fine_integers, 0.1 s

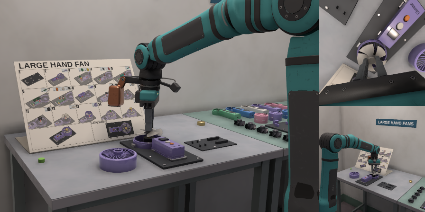R 594 279 70, 0 0 -100, -96 27 0, 22. Camera -557 429 373, 97 -15 -20, -15 -99 2
59402,27857,6977,-18927,25067,22,2188

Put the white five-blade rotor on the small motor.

59370,27785,6736,-18927,25065,22,1429
